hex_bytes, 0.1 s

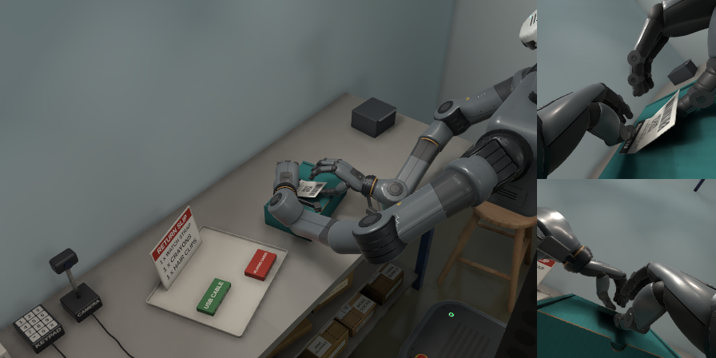R 100 1046 1229, -81 52 27, -42 -83 36, 36, tips 16 16 123, 26 69 124, 6 69 124, -15 69 121. L 26 1067 1275, 2 74 67, -3 67 -74, 11, tips 17 -34 123, 25 -62 124, 6 -62 125, -14 -62 121. Camera 1165, -3 64 77, 100 4 0

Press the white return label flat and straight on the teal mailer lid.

7FF7FA7F4800800800A60800814800800800800800800800800800800800800800800800800C0B800800800800800800800800800800800800
